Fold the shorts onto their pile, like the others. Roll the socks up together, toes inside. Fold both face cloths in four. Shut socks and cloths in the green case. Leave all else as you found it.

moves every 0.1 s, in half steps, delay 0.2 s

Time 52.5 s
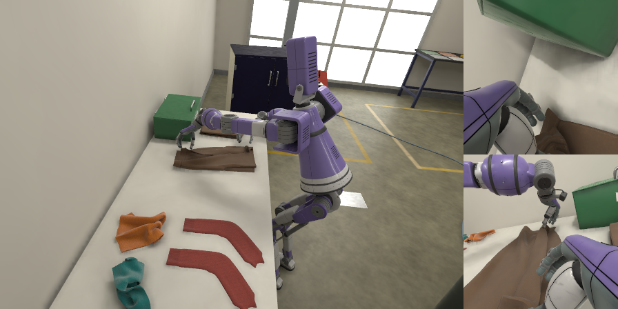C532 R544731660495562421401486495050t515514625i521580626m504580625r487580622e641692691 L452732632496585447597491479051t515486625i521420625m504420625r487420622e513668589

R501452512528500498500 L510450500520500498500e468464444
R499450506526500499500 L508452500520500498500
R501448504524500499500 L506454501520500498500
R500450502522500499500 L506456499518500498500
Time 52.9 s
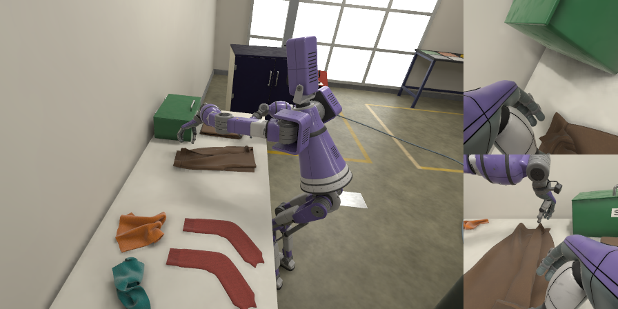C532 R544723664496575434401488493050t515514625i521580626m504580625r487580622e643685695 L454723633497591459597493479051t515486625i521420625m504420625r487420622e506662579

R500452500520500498500e499462515 L503460497514500499500
R500462500516500499500e496468511 L502468498512500498500
R500470500510500500500 L500478500508500498500
R500480500508498498500 L500484500506500499500
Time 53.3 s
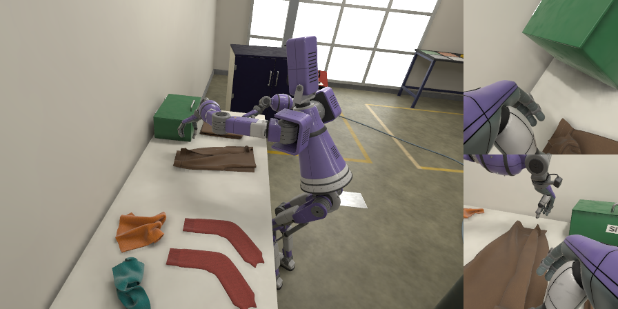C532 R544713664497584446401491491050t515514625i521580626m504580625r487580622e643677698 L455714633498596471597495478051t515486625i521420625m504420625r487420622e503658570

R500488500
hold
hold
hold
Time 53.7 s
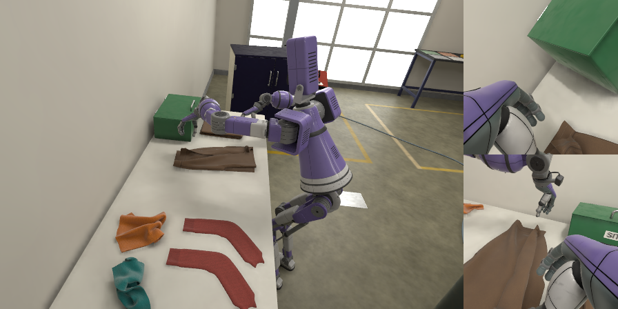C532 R544709664498587450401492490050t515514625i521580626m504580625r487580622e643673699 L455712633499597474597495477051t515486625i521420625m504420625r487420622e502656567

R494502489506500501500t500495500i500505500m500505500r500506500 L507500496504494501500t500505500i500495500m500495500r500494500
R486502474515498501500t500489500i500511500m500511500r500511500 L514500491508488500500t500511500i500489500m500489500r500489500
R479504459522496499500t500484500i500515500m500515500r500515500 L521502481511482502500t500516500i500485500m500485500r500485500
R477508452526496499500t500483499i500517499m500517500r500516500 L524504477513478501500t500517500i500483500m500483500r500484500
R477512450529498500500t500484498i500515498m500516500r500516500 L523506475513478501500t500516498i500485498m500484500r500487500
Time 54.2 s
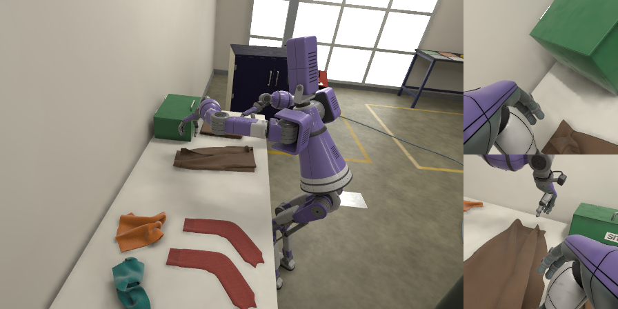C532 R543710662498589454401492489061t515509625i521585626m504585625r487586622e641674699 L457712632499597477598496481061t515491625i521415626m504415625r487414622e501656566

R481514449527498500500 L521506473513478501500r500492500
R482516446526496499500 L518508472513480501500r500494500
R483518448526496499500 L517510472513480501500e495504468
R485522448527496500500e443512490 L515512472513480501500
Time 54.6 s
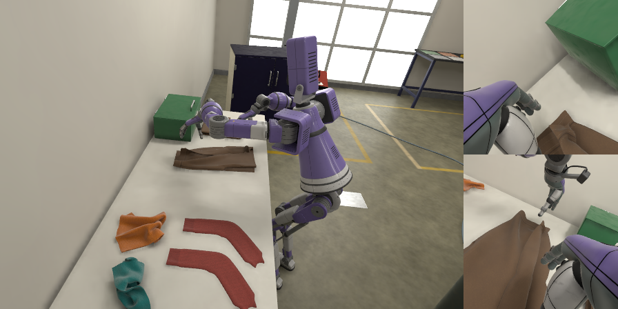C532 R538712653499596472401495486096t515489623i521605624m504605625r487606622e631675699 L462713627500599486600499497096t515511623i521398625m504395625r487397622e500658559

R489522447525496501500 L512512471513480501500
R491522447522496499500 L510512469511482502500
R493524446520498498500 L506516468508484500500
R494524450512498499500 L504520469506490499500
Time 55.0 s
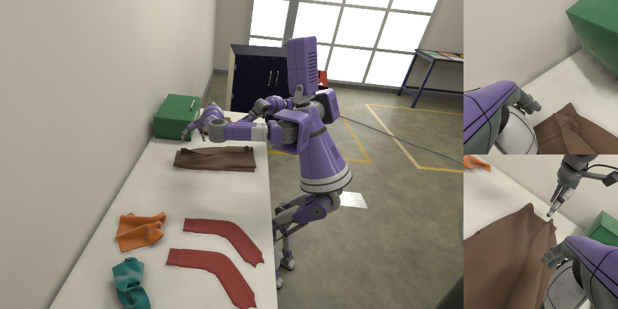C532 R535717643500600491402498483096t515488623i521605624m504606625r487607622e619678697 L465715622500600496599500511096t515512623i521399626m504394625r487393622e500660552

R494524450 L504526469
R498526451 L504530471500500500500
R498526453 L502536471
R499530455 L500540471
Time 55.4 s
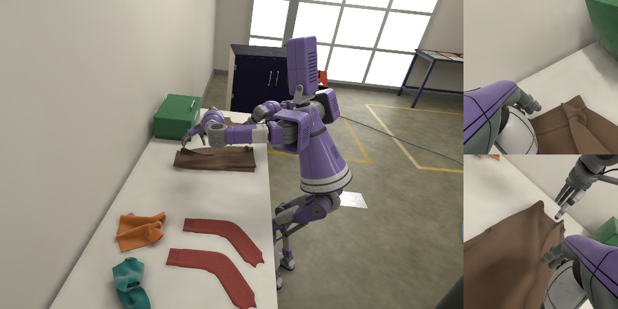C532 R534722631500600500402500481096t515488623i521605624m504606625r487607622e608684690 L466720615500600500598500519096t515512623i521399626m504394625r487393622e500663544

R498534460 L500546473
R498540472 L501550484
R499544486e501520487 L500552492e504516499
R502544498e509514494 L502546502e502514508
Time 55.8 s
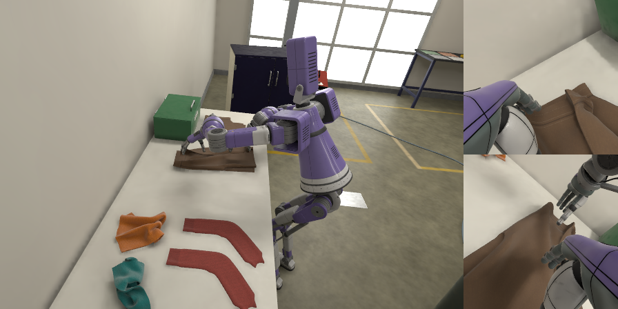C532 R534728623500600499402500481096t515488623i521605624m504606625r487607622e605689686 L466727610500600500598500519096t515512623i521399626m504394625r487393622e501666540

R501542506 L501538506e502514512
R502532508 L502530508
R501520506 L499518506
R499510504 L501510504
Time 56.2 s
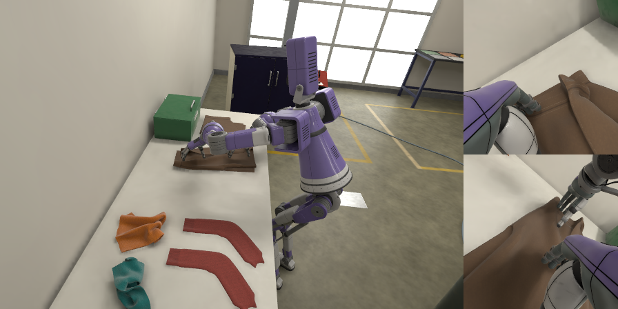C532 R534737622500600500402500481096t515488623i521605624m504606625r487607622e606692684 L466737609500600500598500519096t515512623i521399626m504394625r487393622e502669541

hold
hold
hold
hold
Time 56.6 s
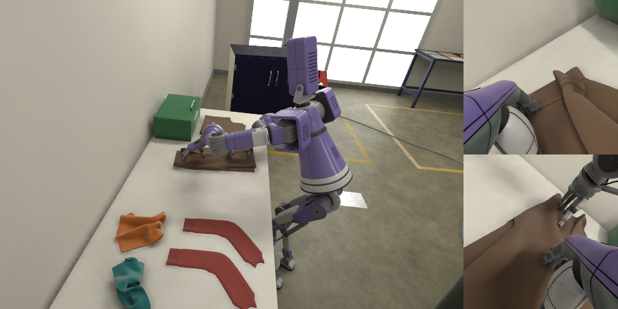C532 R533740623500600500402500481096t515488623i521605624m504606625r487607622e608693684 L467740610500600500598500519096t515512623i521399626m504394625r487393622e502670543

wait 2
R500500508 L499500506
R499500516 L499500513
R497500525 L497500523
R496500529 L498500527
R497500533 L498500531
R497500535 L498500531
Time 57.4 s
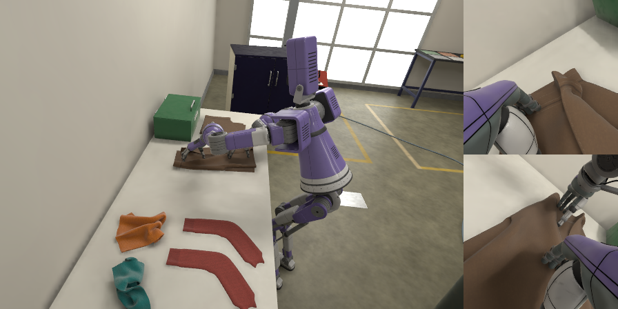C532 R533740625500600499402500481096t515488623i521605624m504606625r487607622e609692686 L466740612500600500598500519096t515512623i521399626m504394625r487393622e502671545

R497500535 L498500529
R497500533 L498500529
R497500533 L498500529
R496500531 L498500527
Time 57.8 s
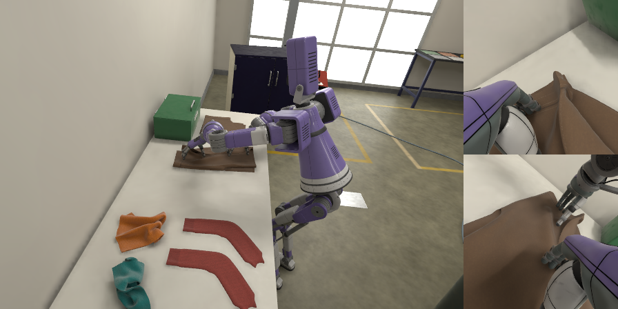C532 R533740632500600499402500481096t515488623i521605624m504606625r487607622e612690689 L466740619500600500598500519096t515512623i521399626m504394625r487393622e502672551

R496500529 L497500525
R497498525 L499500523
R498500521 L497500517
R499500515 L499500513
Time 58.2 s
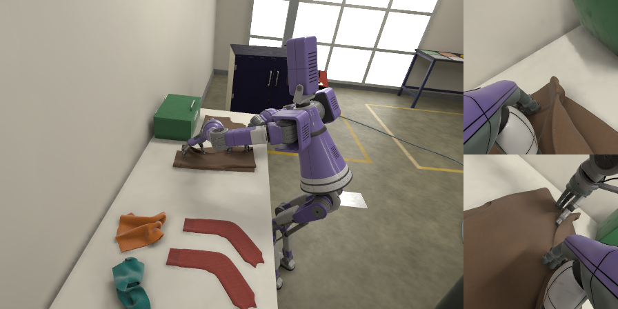C532 R532740639500600499402500481096t515488623i521605624m504606625r487607622e615688691 L465740624500600500598500519096t515512623i521399626m504394625r487393622e503672557

hold
hold
hold
hold
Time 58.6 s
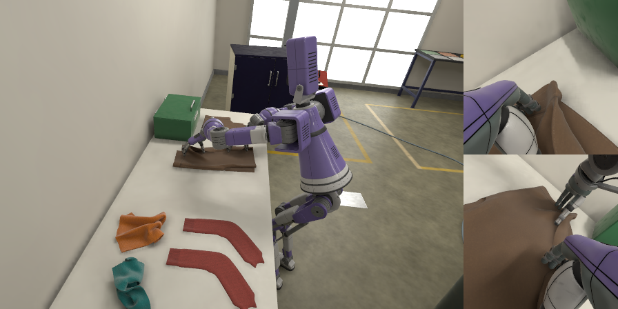C532 R532739642500600499402500481096t515488623i521605624m504606625r487607622e616687692 L465740627500600500598500519096t515512623i521399626m504394625r487393622e503673560

hold
hold
hold
hold
hold
hold
hold
hold
hold
hold
R500500502
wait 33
R500500508 L498500511
R498500519 L498498521e503494524
R496500531 L497496535e506494536
R498498537 L497496542e509498543
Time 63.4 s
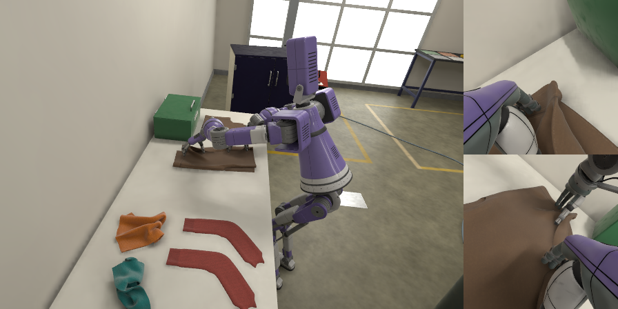C532 R532739643500600500402500481096t515488623i521605624m504606625r487607622e617686692 L465740628500600500598500519096t515512623i521399626m504394625r487393622e503673560

R498498539 L497498544e512502547
R499498541 L497496546e514500548
R498500539 L499500545e516502548
R498500539 L499500545e519500549
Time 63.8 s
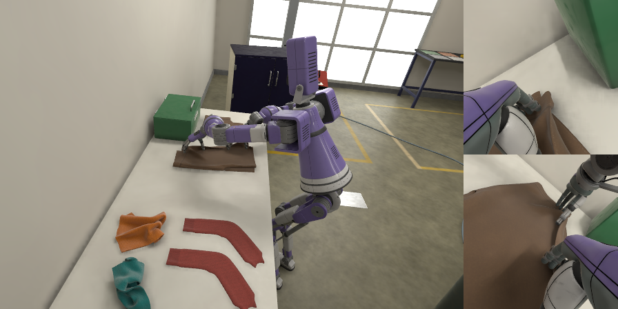C532 R531739650500600500402500481096t515488623i521605624m504606625r487607622e619684694 L464739636500600500598500519096t515512623i521399626m504394625r487393622e505672569

R499498541 L499500543
R499498543 L499498541
R499498541e510482508 L499490533
R498498539e508484509 L501478524500504502500
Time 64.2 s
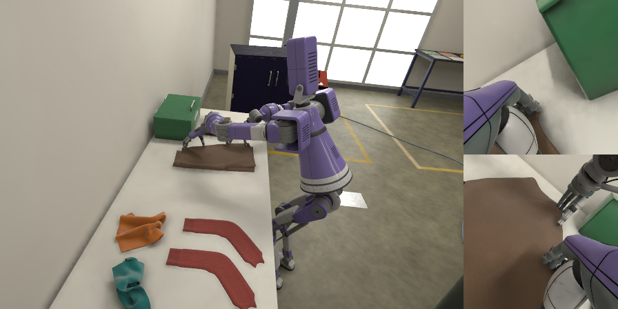C532 R531739658500600499402500481096t516488623i521605624m504606625r487607622e621681695 L464739645500600500598500519096t515512623i521399626m504394625r487393622e509672579

R498494531e508486507 L501466516
R501490522 L500462508500504500500
R500476518 L499454506500504500500
R503468514 L500462500500504500500
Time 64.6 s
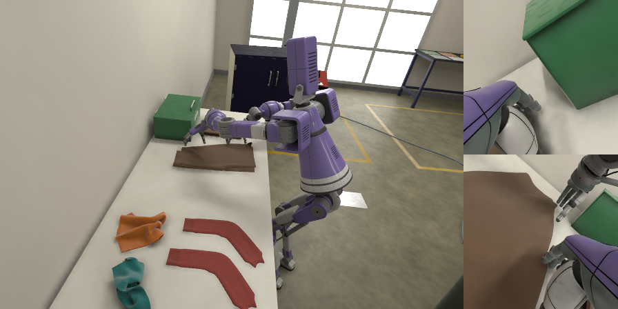C532 R530739666500600499402500481096t515488623i521605624m504606625r487607622e623678697 L464735650500600500599500517096t515512623i521399626m504394625r487393622e511670584

R502460510 L501462496500504500500
R500456508 L500462492500506500500
R499456504500502500500 L501460487500506500500
R500458502 L501462484500506500500
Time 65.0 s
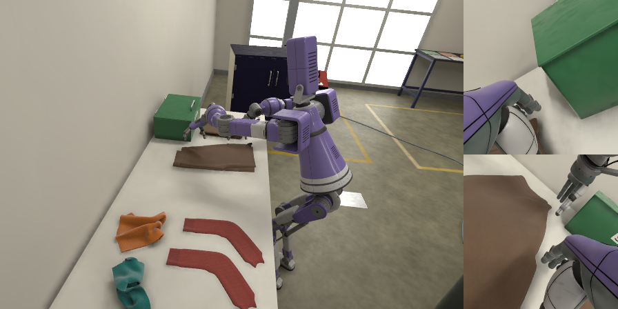C532 R531732669500600500402500481096t515488623i521605624m504606625r487607622e625675698 L464726651500600500599500514096t515512623i521399626m504394625r487393622e509666582

R502458498500502500500 L501462477500506498500
R500460498 L502464473500506498500
R499462496500502500500 L502466471500504500500e483478459
R501464496500502500500 L504470469500504500500
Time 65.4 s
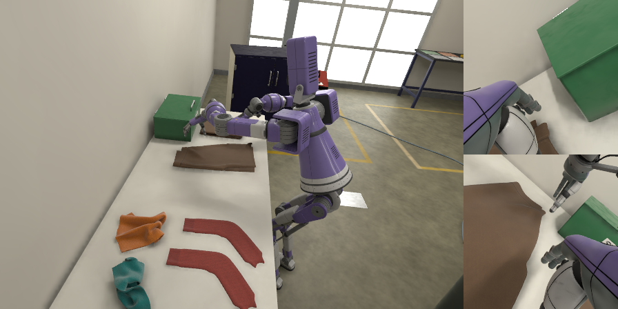C532 R531723670500600500402500482096t515488623i521605624m504606625r487607622e625672700 L464718647500600500600500510096t515512623i521399626m504394625r487393622e505663576

R501464496 L503472465500504498500
R501466494500502500500e497478505 L503472465500506498500
R500470492e495480503 L501478467
R501476494 L502482471500502500500
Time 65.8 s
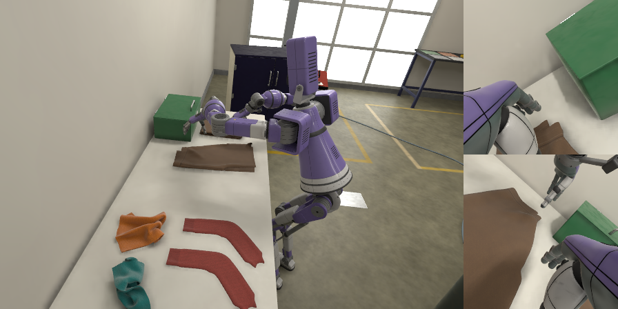C532 R531715669500600500401500483096t515488623i521605624m504606625r487607622e625669700 L465711641500600500600500506096t515512623i521399626m504394625r487393622e502659567

R501482496500502500500 L501486477500502500500
R501488496 L501490484
R500494498 L500496492
hold
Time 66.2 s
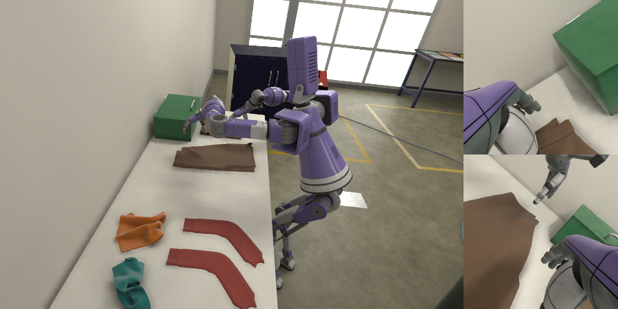C532 R531710668500600500401500485096t515488623i521605624m504606625r487607622e624666701 L465707635500600500600500504096t515512623i521399626m504394625r487393622e500657560

hold
R500500500
hold
hold
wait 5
